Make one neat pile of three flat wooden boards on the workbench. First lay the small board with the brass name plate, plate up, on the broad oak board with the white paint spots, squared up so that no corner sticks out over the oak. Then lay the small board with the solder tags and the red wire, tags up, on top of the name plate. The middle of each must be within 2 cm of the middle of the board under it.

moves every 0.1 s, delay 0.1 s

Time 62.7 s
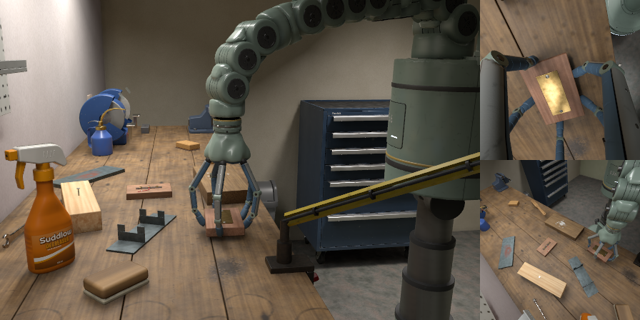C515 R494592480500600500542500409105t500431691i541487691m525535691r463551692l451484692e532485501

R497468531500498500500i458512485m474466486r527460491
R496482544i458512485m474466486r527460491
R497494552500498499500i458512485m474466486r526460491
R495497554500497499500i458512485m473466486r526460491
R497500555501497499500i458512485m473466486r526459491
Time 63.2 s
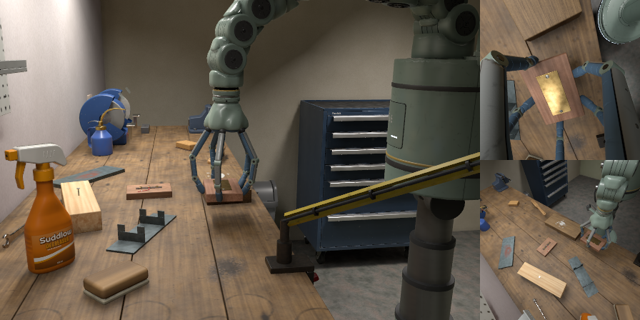C515 R492580497499600500544500410105t500431691i540487691m525535691r463551692l451484692e530467512

R495499554501498500500i458512485m473466486r526459491
R497499553501498500500i458512485m473466486r526459491
R497500554500497500500i458512485m473466486r526459491
R496500554500497500500i458511485m473466486r525459491
R496500554i458511485m473466486r525459491
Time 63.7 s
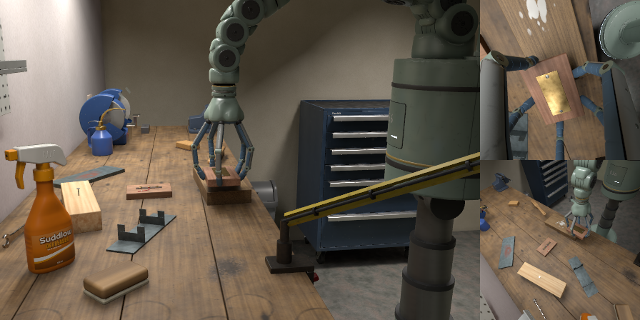C515 R490580525500600500549500413105t500431691i540487691m525535691r463551692l451484692e526464532

R497500552501498500500i458511486m473466486r525459491
R497502551501497500500i458511486m473467486r525459491
R498506542i458511486m473467486r525459491
R499510528i458511486m473467486r525458491
R499508513i458511486m473467486r525458491
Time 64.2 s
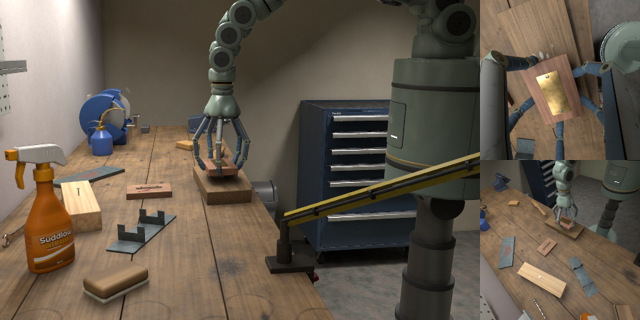C515 R488581551500600500552500415105t500431691i540487691m525535691r463551692l451484692e524465550

R499503505i458511486m473467486r524458491
Ri458511486m473467486r524458491
Ri458510486m473467487r524458491
R499500499500499500500i458510486m473467487r524458491
Ri458510486m473467487r524458491
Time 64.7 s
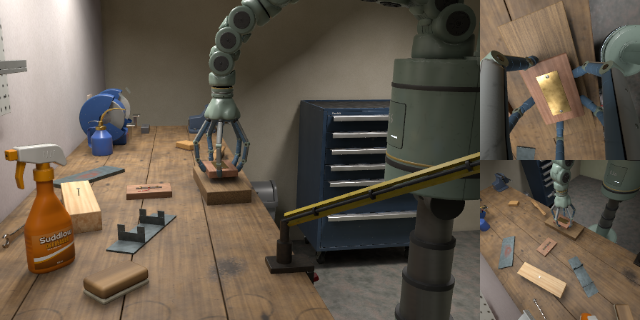C515 R488583555500600501552501415105t500431691i540487691m525535691r463551692l451484692e524467553

R500499500i458510486m473468487r524458491
R501500500i459510486m473468487r524458491
R501505500i459510486m473468487r524458491
R500509500i459510486m473468487r524458491
R500508500i459510487m473468487r524457491
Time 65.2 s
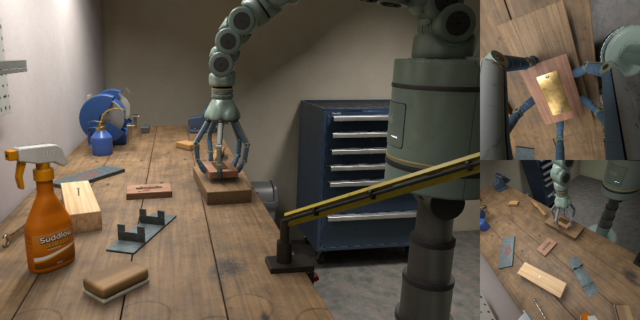C515 R488584555500600501553500415105t500431691i541487691m525535691r463551692l451484692e524468553

R500505500t500527498i472507493m482479493r516472496l533511492
Rt500506500i493502499m496495499r504493500l508503499
R500501500t500499500i501500500m500501500r500501500l499500500
Rt500499500i501500500m501501500r499501500l499500500
Rt500499500i501500500m501501500r499501500l499500500
Rt500499500i502499500m501501500r499502500l499500500
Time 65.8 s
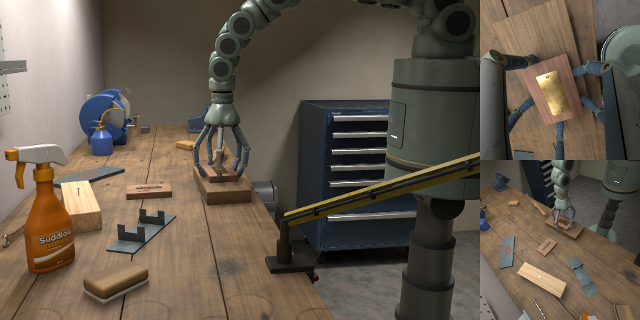C515 R488587555500600500553500415110t500428691i543486691m527537691r461553692l449483692e524470553

Rt500496500i509497500m505508500r496505500l492497500
Rt500492500i521493500m512516500r493509500l482494499
Rt500488500i527491500m516523500r491512500l480493499
Rt500488500i525492500m515521500r490513500l482494500
Rt500493500i515495500m510513500r494508500
Rt500499500r498502500
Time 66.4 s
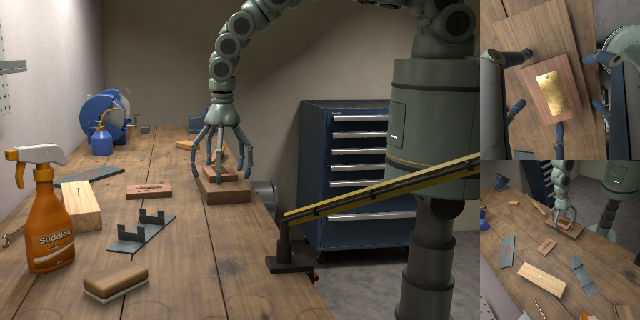C515 R488587555500600501553500415155t500413691i575476692m546563691r450569692l424475692e524470553

Rt500503500r501498500
Rt500504500r502497500
Rt500504500r502497500
hold
hold
R500489500t500495500i505498500m503504500r497503500l495498500
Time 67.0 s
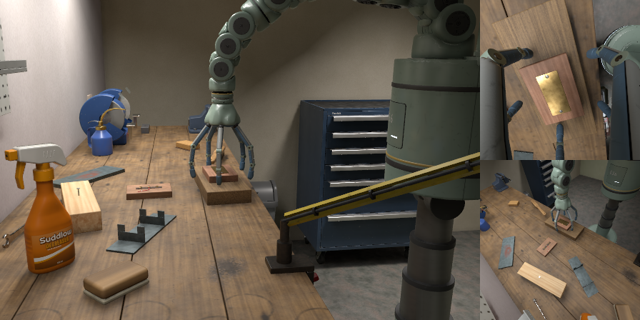C515 R488587555500600501553500415152t500418691i578475692m548566691r451567692l422475692e524470553

R497478499499500501500r497504500
R485471496499500506500
R473473493498500510500
R463480490497500513500m501501500
R458486488496500516500
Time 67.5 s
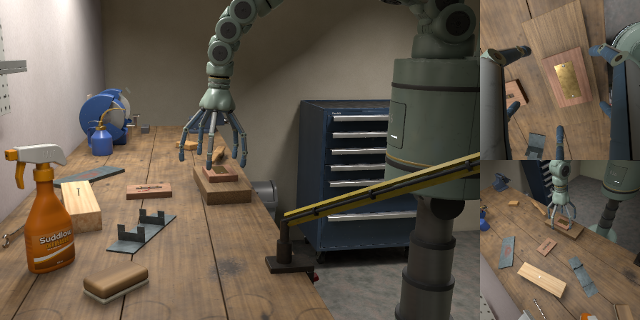C515 R479576552490599498553504415162t500413691i583473692m551570692r449571692l417473692e525461553

R455490487495500518500
R453490487495500519500
R453491488496501519500
R454492488496501518500
R454493488496500519500e498517495
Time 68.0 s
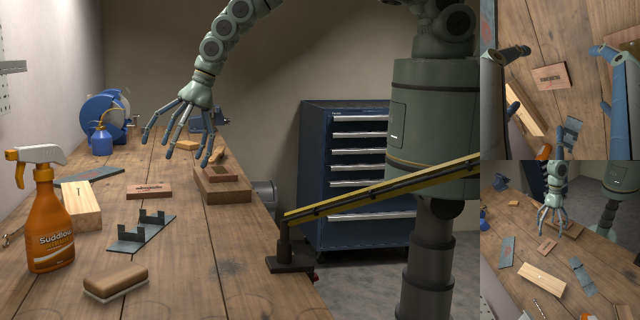C515 R454570545460591491550513414163t500412691i583473692m552571692r449571692l417473692e525463552

R454495488495500519500
R455502488496501518500
R458509490496501517500
R473517492497500512500
R487520495
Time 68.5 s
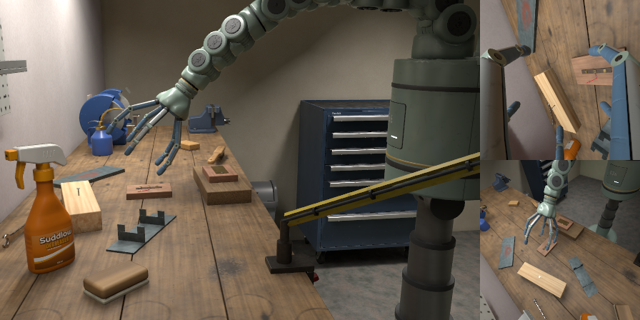C515 R430569539436576485545520413163t500412691i583473692m552571692r449571692l417473692e522476551

R496515498
R498506499
hold
hold
R499501500500500501500
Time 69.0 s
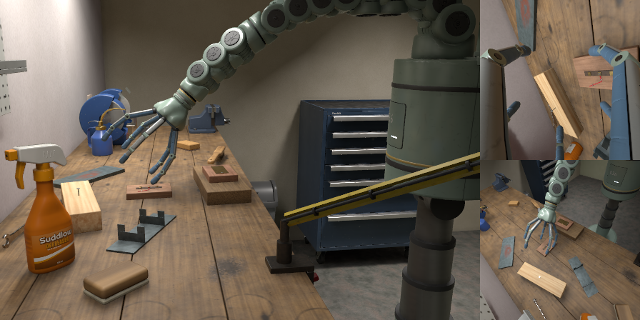C515 R428574538434573484544521413163t500412691i583473692m552571692r449571692l417473692e522484551

hold
hold
hold
R500511500e501511503
R500521500500501500500e501522502
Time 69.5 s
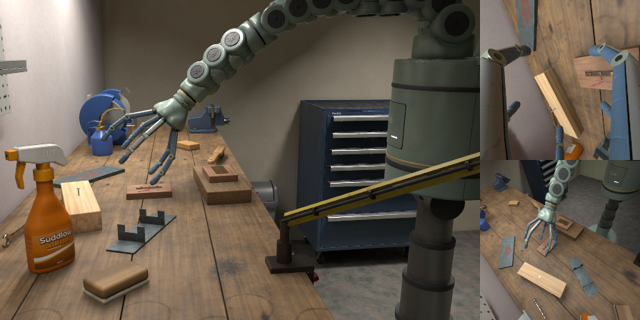C515 R428575538433573484544521413163t500412691i583473692m552571692r449571692l417473692e522486552

R501525499e501526501
R501520498t500504501i498501500m499498500r501499500l502501500
R500511500t500509500i493502500m495493500r504494500l507502500
R499506501t500512500i489503500m493491500r506491500l510503500
R500503500t500506500i497501500m498497500r503496500l503501500
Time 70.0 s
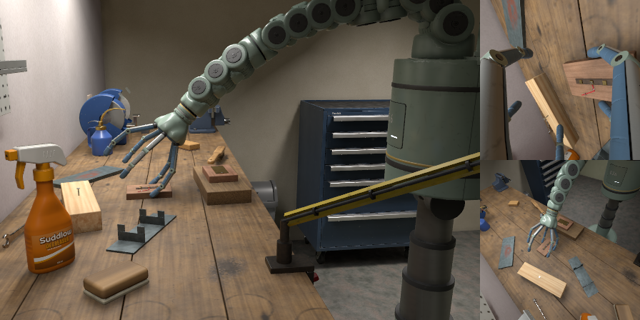C515 R428584538433573485543521412151t500419692i578475692m548566692r451567692l422475692e522494552

R500502500t500505501i489504501m493491501r507491501l511504501
R500502500t500517501i472509501m482476501r517476501l529509501
R500502499t500531499i453515497m471460497r528461497l547515497
R500502500t500528498i454515495m472461495r525466495l540513495
R500502500t500484499i504499499m502503499r493509499l488496499
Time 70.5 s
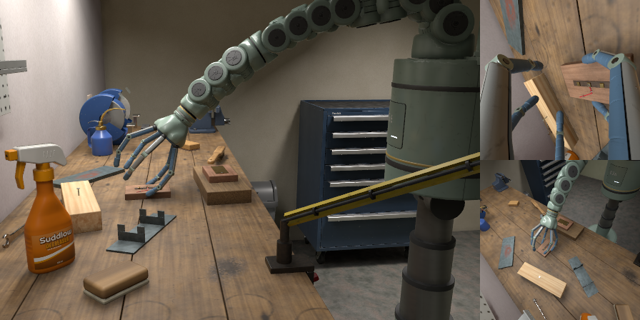C515 R428585538433573485543521412095t500449692i567478693m541557692r477532691l463488691e523496552

Rt500479500
Rt500489499
R501502500t500504500i497501500m498497500r506492499l509503499
Rt500515500i481506501m488484501r518475497l529510497
Rt500525498i463512498m477469498r526464491l543514491
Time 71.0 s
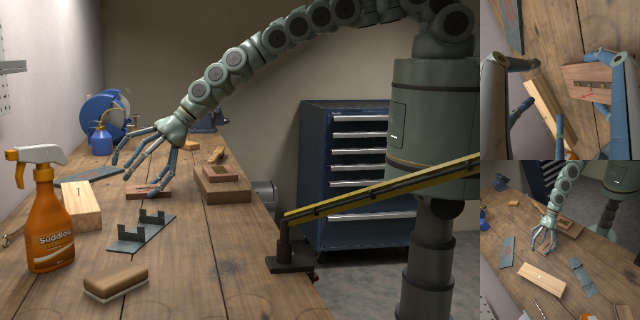C515 R428585538433573485543521412111t500437691i571477692m543559691r471540691l452484691e523496552

Rt500528496i455515496m472462496r524467488l539513488
Rt500489500i487504499m493490499r481527503l469490503
Rt500479502i486505499m492489499r472538508
Ri483505499m491488499
Ri481506499m489485499
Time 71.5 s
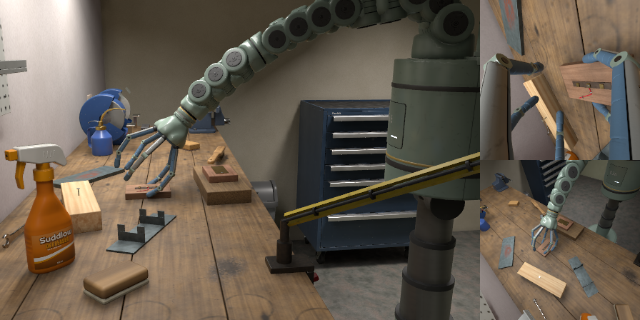C515 R428585538433573485543521412113t500440691i568478691m542558691r466547691l445482691e523496552

R500495500i479507499m488483499
R501485500i477507499m486481499
R501472501i476508499m485480499
R502460502500502499500i474508499m484478499
R505457503500506499500i472509499m483476499
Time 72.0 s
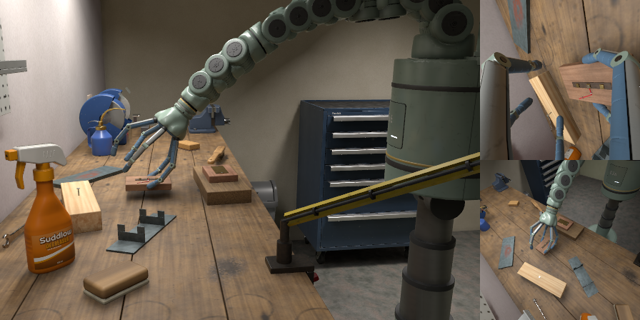C515 R428578538433573485543521412115t500440691i567478690m542558690r464549691l442481691e522490553

R510467505500510500500i470510499m482475499
R514479507500513500500i468510499m480473499
R511487503500512499500i467511498m479471498
R510494500500510499500i465511498m478470498
R514501504500509499500i464512498m477468498
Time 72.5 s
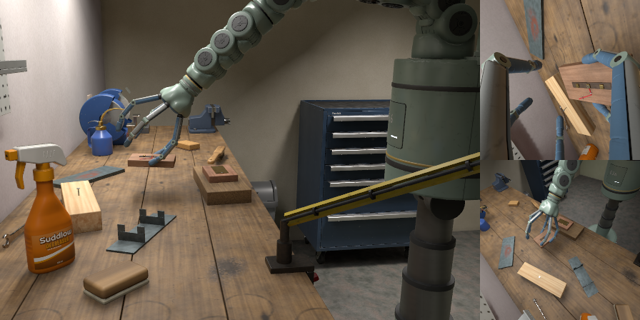C515 R432564541431573497526521406115t500440691i567478691m542558690r464549691l442481691e525471543

R514502505500508499500i462512497m476467497
R510501505500508499500i460513497m475465497
R511502505501510499500i458513496m474464496
R514501509502513500500i457514496m472462496
R518502511502516500500i455514495m471461495e526523464
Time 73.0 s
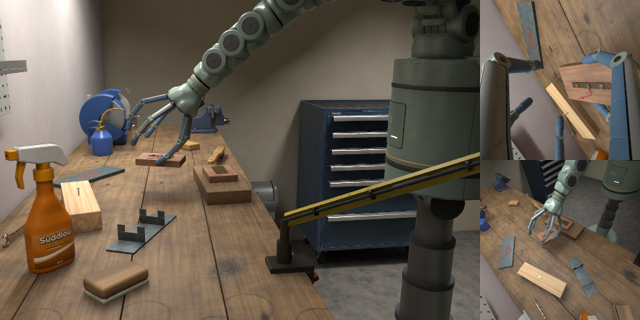C515 R438564543432574505513519403115t500440691i567478691m542557691r464549691l442481691e531473535

R518498511502518500500i454515495m471460495
R519498510501519500500
R520497510502519500500
R521497510502520500500
R521498510501520500500
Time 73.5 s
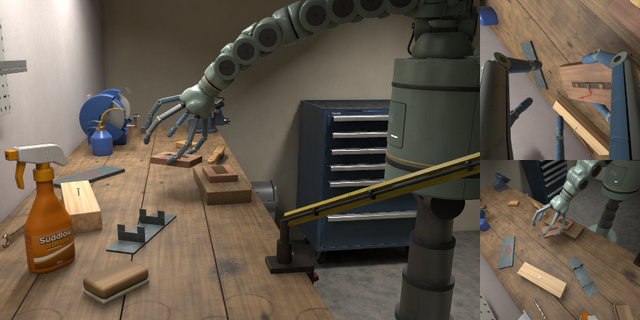C515 R449564550438574526484520403115t500440691i567478691m541557691r464549691l442481691e543483520

R521498510501520501500
R521498510502519500500
R522499510501519500500
R522499509501519500500
R522499509501520500500
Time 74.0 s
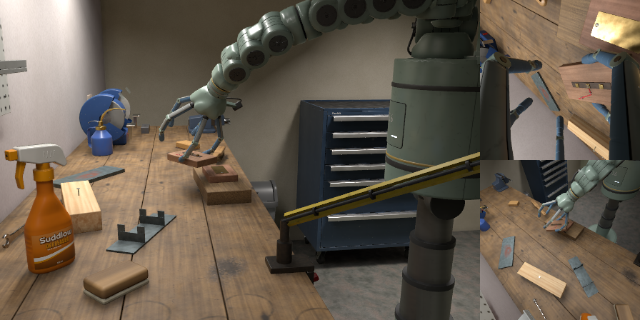C515 R461564556449573545452520414115t500440691i567478691m541557691r464549691l442481691e547483512

R521499508501519500500
R523500508500519499500
R523500509500519499500
R522501507500519500500
R522503507501518500500
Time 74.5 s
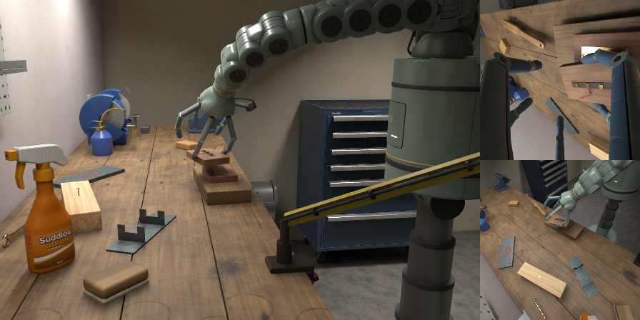C515 R474564561467573560427520435115t500440691i567478691m541557691r464549691l442481691e548488507

R521504506501517499500
R516506505500513499500
R510508503500509500500
R505506502
Re484470503
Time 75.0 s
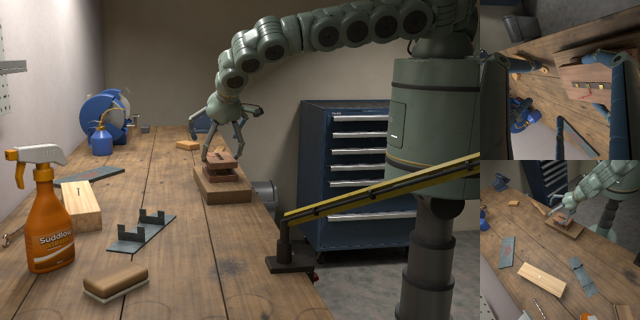C515 R483567564482573566414521454115t500440691i567478691m541557691r464549691l442481691e546492506

R500500500e485469503
Re482462505
hold
R498497497499499500500
hold
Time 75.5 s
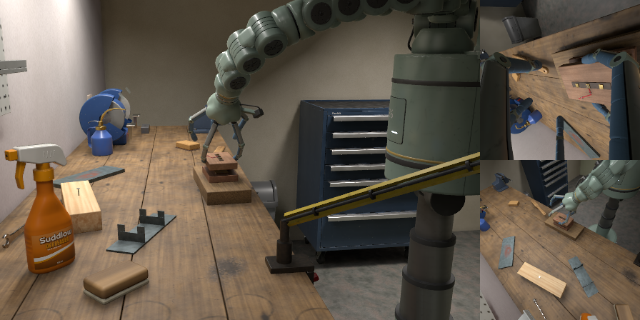C515 R483568564482573566414521454115t500440691i567478691m541557691r464549691l442481691e542483506

R500499501
hold
hold
hold
R500499500
